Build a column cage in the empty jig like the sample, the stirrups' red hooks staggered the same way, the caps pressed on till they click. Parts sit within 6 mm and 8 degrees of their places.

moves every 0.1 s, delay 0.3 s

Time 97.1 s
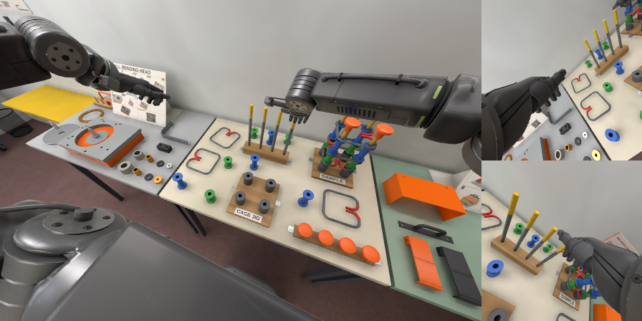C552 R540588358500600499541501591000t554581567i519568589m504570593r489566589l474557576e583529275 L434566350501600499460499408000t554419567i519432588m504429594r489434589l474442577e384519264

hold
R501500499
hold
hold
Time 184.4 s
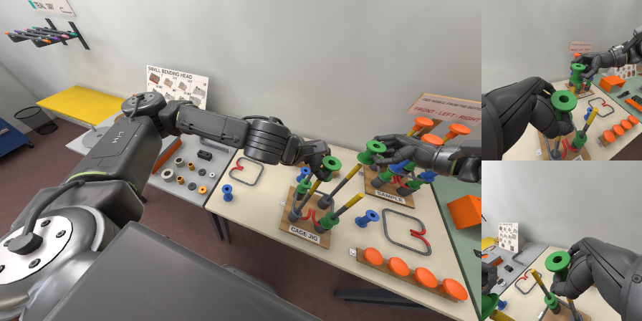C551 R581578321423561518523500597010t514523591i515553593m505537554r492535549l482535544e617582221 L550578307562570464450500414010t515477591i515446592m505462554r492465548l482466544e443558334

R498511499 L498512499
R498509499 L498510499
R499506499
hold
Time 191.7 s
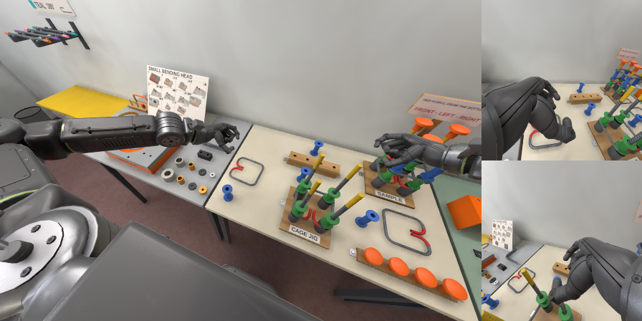C551 R587578321426565518525501597024t513514590i514564592m505537562r492534556l482533550e618580221 L495591343574562475468500405023t514486591i513436592m505464562r492467555l482468550e387553301

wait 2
B500503500
B502512500
B504524500
L496500501500500500500 B506537500
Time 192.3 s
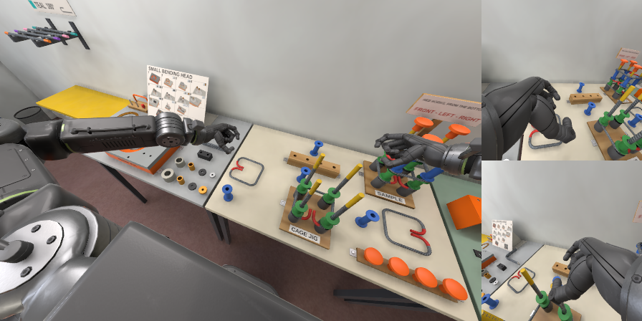C551 R587579321426565518525501597024t513514590i514564592m505537562r492534556l482533550e618580221 L495591343574562475468500405023t514486591i513436592m505464562r492467555l482468550e387553301

B507548500
B508557500
B509562500
B510564500
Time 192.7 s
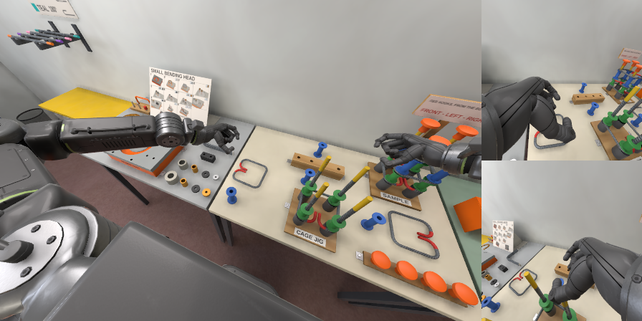C551 R586579322425564518525501597024t513514590i514564592m505537562r492534556l482533550e616580223 L494591343574563475468500405023t514486591i513436592m505464562r492467555l482468550e385553302

B510563500
B509560500
B508553500
B506544500
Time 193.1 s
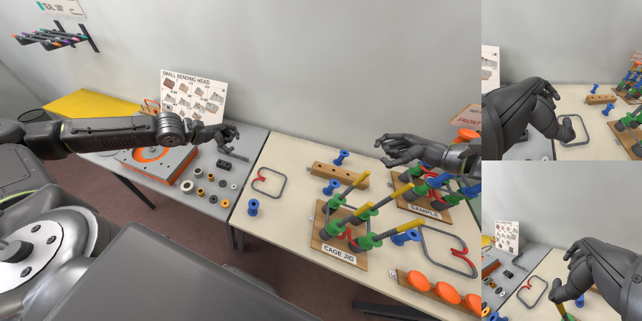C551 R587578321426565518525501597024t513514590i514564592m505537562r492534556l482533550e618580221 L495591343574562475468500405023t514486591i513436592m505464562r492467555l482468550e387553301

B505532500
B503519500
hold
hold
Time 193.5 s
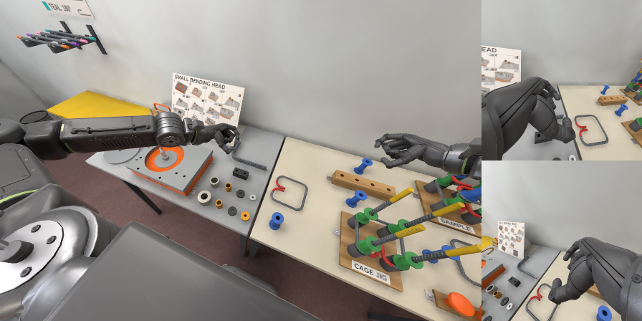C551 R587578321426565518525501597024t513514590i514564592m505537562r492534556l482533550e619580220 L495592342574562475468500405023t514486591i513436592m505464562r492467555l482468550e388552300

hold
hold
hold
hold
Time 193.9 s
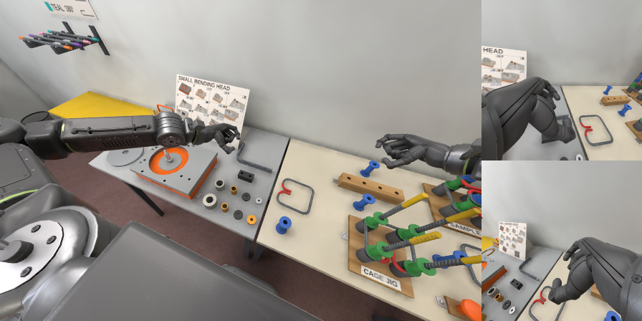C551 R588579321426565518525501597024t513514590i514564592m505537562r492534556l482533550e619580220 L495591342574562475468500405023t514486591i513436592m505464562r492467555l482468550e388552301

hold
hold
hold
R492508492500501498500
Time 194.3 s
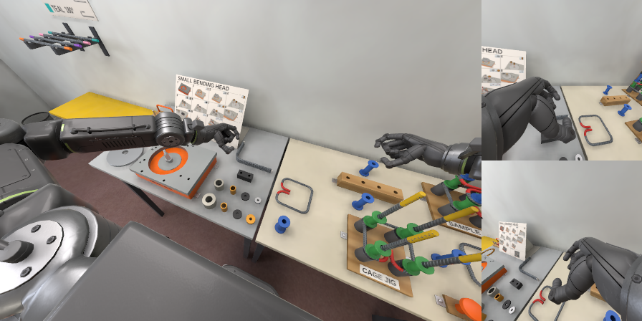C551 R587579321426565518525501597024t513514590i514564592m505537562r492534556l482533550e618580221 L495591343574562475468500405023t514486591i513436592m505464562r492467555l482468550e387553301

R482518485499501496500
R472531477498502493500
R466541474498502490500
R464548475497503489500
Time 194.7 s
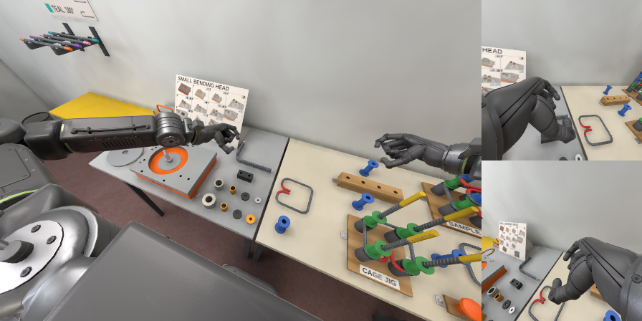C551 R586579321426565518525501597024t513514590i514564592m505537562r492534556l482533550e618580221 L495591343574563475468500405023t514486591i513436592m505464562r492467555l482468550e387553301

R463553479497503488500
R465556486496504487500
R466558492496504486500
R469559500496504485500
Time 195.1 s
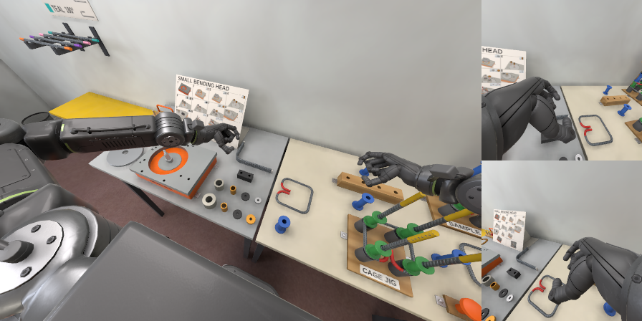C551 R577592314433572519528501596024t513514590i514564592m505537562r492534556l482533550e618581213 L495591343574562475468500405023t514486591i513436592m505464562r492467555l482468550e387553301

R471559506495504485500
R473559514495505484500
R475558520494505483500
R476556528494506482500
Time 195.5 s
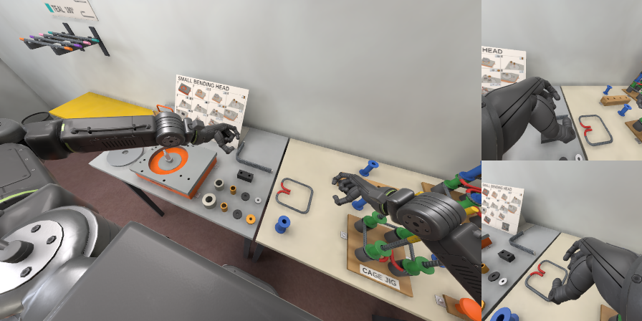C551 R566611311446582518532501595024t513514590i514564592m505537562r492534556l482533550e614589213 L495591343574563475468500405023t514486591i513436592m505464562r492467555l482468550e387553301

R478553534493506481500
R479547541493506481500
R481541544492506481500
R484530540493505483500
